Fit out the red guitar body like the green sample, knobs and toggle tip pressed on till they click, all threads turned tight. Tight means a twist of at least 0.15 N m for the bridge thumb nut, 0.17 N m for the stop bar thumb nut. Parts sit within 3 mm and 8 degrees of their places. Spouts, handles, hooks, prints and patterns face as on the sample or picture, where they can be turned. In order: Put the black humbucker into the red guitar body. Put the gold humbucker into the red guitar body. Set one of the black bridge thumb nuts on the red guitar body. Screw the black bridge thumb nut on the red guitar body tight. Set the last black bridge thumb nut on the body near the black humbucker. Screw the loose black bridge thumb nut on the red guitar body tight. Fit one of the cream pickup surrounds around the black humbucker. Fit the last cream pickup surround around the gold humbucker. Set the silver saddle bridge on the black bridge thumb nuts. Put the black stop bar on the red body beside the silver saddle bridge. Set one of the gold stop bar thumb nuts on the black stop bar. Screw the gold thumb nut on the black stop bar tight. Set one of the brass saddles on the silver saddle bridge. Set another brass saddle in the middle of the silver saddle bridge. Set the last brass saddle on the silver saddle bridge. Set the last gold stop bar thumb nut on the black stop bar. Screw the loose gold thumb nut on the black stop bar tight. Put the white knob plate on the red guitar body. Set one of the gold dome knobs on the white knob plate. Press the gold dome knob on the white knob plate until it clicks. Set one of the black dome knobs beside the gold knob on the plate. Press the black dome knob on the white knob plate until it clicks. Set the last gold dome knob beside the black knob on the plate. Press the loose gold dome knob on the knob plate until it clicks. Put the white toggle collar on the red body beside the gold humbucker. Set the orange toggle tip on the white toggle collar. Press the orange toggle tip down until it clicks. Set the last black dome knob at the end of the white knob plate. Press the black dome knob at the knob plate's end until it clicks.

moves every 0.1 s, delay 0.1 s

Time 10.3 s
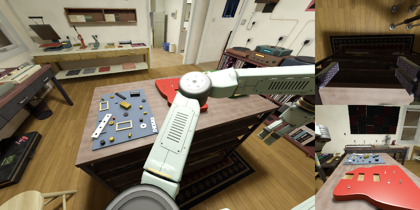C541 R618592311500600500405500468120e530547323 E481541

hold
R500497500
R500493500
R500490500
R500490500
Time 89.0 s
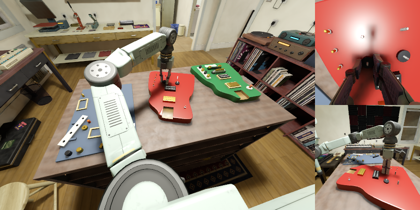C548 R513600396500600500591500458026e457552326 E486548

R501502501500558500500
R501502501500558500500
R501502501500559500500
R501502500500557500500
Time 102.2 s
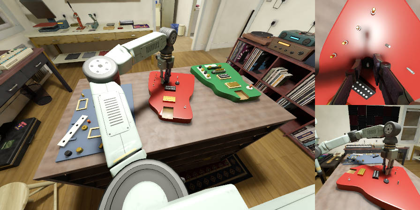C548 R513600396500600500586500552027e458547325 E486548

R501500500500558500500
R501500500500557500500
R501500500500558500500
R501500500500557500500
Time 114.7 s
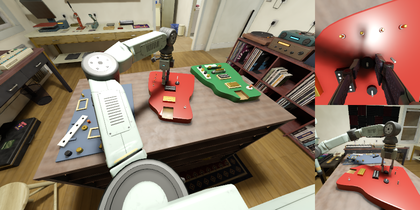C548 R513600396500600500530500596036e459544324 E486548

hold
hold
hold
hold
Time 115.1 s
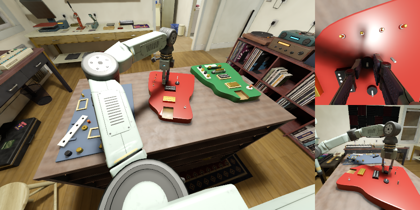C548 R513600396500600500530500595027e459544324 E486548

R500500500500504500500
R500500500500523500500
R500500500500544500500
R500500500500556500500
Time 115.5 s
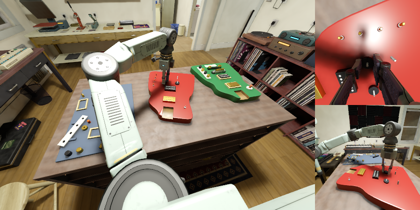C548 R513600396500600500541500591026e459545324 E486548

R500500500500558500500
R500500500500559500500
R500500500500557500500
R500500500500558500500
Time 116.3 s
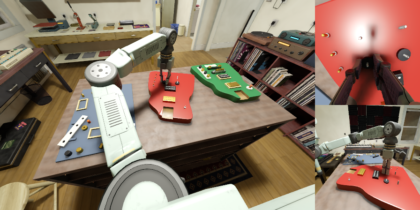C548 R513600396500600500588500452026e457552326 E486548

R500500500500558500500
R500500500500558500500
R500500500500558500500
R500500500500558500500
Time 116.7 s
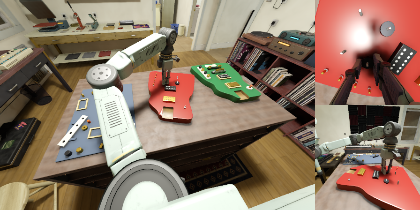C548 R513600396500600500524500403028e457555326 E486548

R500500499500558500500
R499500499500559500500
R498500500500560501500
R500500500500560501500
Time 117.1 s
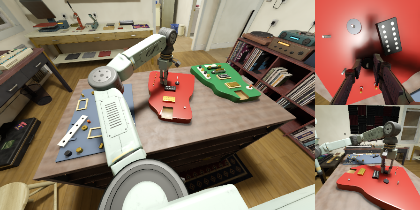C548 R513600396501600500445500416028e457557327 E486548

R499500499500554501500
R499500500500536500500
R499500501500515500500
hold
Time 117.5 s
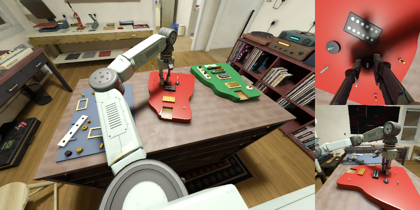C548 R513600396500600500404500472027e457559327 E486548

hold
R499500500
R499500500500511500500
R499500500500530501500e500493498
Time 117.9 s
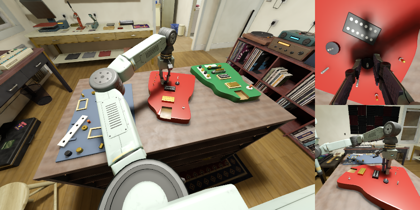C548 R513600396500600500403500475027e457559327 E486548

R499500500500545501500
R499500499500549501500
R499500500500538500500
R500500501500521500500
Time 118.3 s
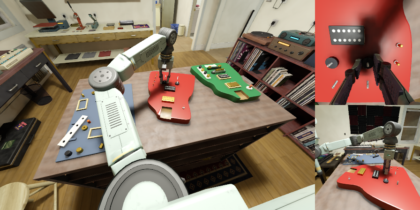C548 R513600396500600500403500526027e457558327 E486548

R500500501
hold
hold
R500500501500500500510
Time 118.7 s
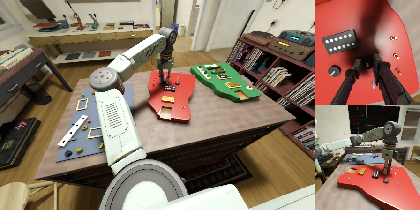C548 R513600396500600500410500543026e457558327 E486548

R500500501500500500509
hold
hold
R500498500
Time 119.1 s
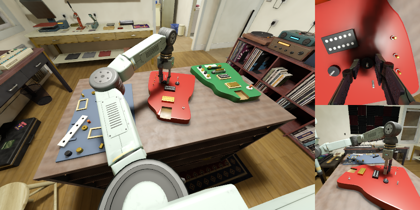C548 R513600396500600500410500543035e457558327 E486548

R500494500
R500487500
R500481499
R498483498500499500500
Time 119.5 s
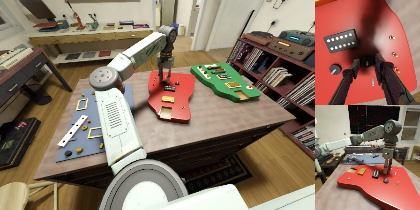C548 R513598396500600500410500543035e458557327 E486548

R492490497500496500500
R483497495500491500500
R473499491500485500500
R468500489500482500540
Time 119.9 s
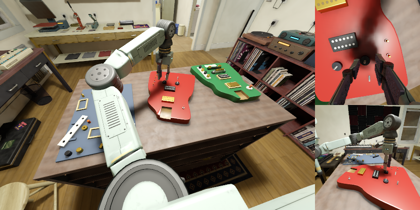C548 R509593395500600500407500537035e456554326 E486548

R465500488500481500540
R465500488500481500540
R465500488500481500540
R464500487499480500540
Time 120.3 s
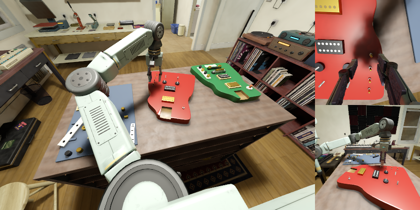C548 R496593390500600501401500512051e445554318 E486548

R465500488499481500534
R465500488500481500500
R465500488500481500500
R464500487499480500500
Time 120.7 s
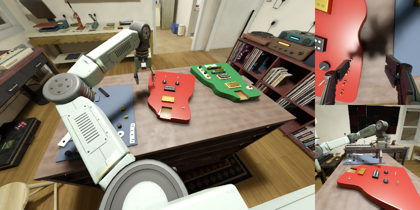C548 R481593385500600500401500484086e435554310 E486548

R465500488499481500500
R464500488500480500500
R465500488500481500500
R465500487500481500500
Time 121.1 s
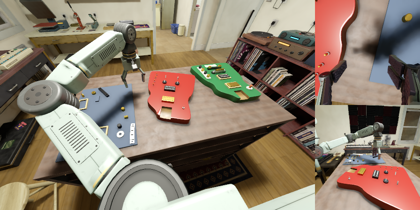C548 R466593380500600500410500456093e427553301 E486548

R465500488499481500500
R465500488499481500500
R465500488500480501500
R465500488500481501500
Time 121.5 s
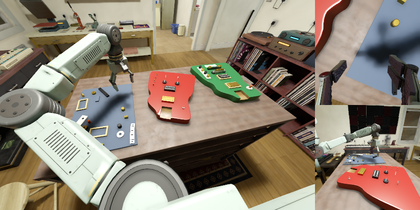C548 R451593375501600500426500433093e421553292 E486548

R464500488500481500500
R464500488500480500500
R465500488500480500500
R465500487500481500500
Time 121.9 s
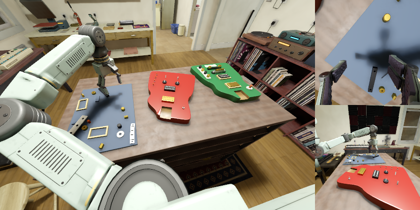C548 R436593370500600500448500415093e417553284 E486548

R465500487500481500500
R465500488499481500500
R465500488499481501500
R465500488500481501500
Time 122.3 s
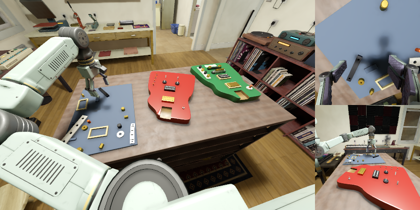C548 R422593364501600500474500404093e415553277 E486548

R465500488500481500500
R464502488500480500500
R465505488500480500500
R466510488500481501500
